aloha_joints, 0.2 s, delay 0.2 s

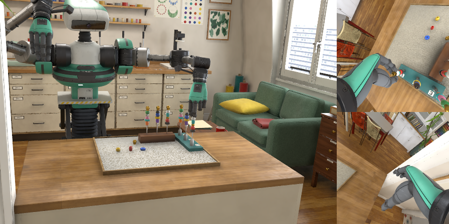R joints 110 41 -69 87 -107 95 -137, 575 -175 425, 0 0 -100, 100 0 0, 96, tips 15 -12 123, 21 106 124, 4 106 125, -13 107 122, -28 104 102. L joints 99 66 -90 74 96 -78 -21, 541 431 183, -31 17 -94, -82 45 35, 10, tips 15 -35 124, 24 -59 125, 6 -60 125, -10 -42 56, -22 -41 51. Torso joints 292. Base. Camera 1923 -144 563, -92 30 -25, 30 95 5
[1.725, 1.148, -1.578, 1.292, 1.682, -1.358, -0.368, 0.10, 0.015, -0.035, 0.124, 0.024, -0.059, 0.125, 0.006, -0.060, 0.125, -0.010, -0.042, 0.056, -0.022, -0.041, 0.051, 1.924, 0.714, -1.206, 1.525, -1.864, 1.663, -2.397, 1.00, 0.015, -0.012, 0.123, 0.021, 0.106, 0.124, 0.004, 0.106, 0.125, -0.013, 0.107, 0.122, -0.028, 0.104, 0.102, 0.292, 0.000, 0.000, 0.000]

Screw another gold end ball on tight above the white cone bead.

[1.669, 1.028, -1.497, 1.102, 1.817, -1.579, -1.327, 0.00, 0.016, -0.045, 0.121, 0.023, -0.056, 0.123, 0.006, -0.056, 0.123, -0.010, -0.043, 0.056, -0.022, -0.041, 0.051, 1.921, 0.715, -1.207, 1.524, -1.864, 1.661, -2.398, 1.00, 0.015, -0.012, 0.123, 0.021, 0.106, 0.124, 0.004, 0.106, 0.125, -0.013, 0.107, 0.122, -0.028, 0.104, 0.102, 0.293, 0.000, 0.000, 0.000]
